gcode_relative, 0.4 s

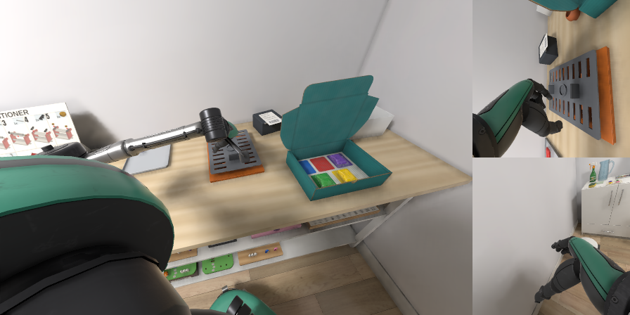R 353 -407 100, 65 -40 -64, -52 -85 -1, 96, tips 15 -12 123, 21 106 124, 4 106 125, -13 107 122, -28 104 102. L 442 398 122, 0 57 -82, -100 -1 -1, 33, tips 15 -13 125, 15 -80 125, 7 -43 74, -9 -41 66, -22 -39 60. Base. Head 38 36. Camera 128 54 472, 55 49 -67, 61 -79 -8

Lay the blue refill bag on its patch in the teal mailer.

T2 G91 G1 X-18.0 Y65.0 Z-6.8 A-2.2 B1.0 C5.4 S33.5
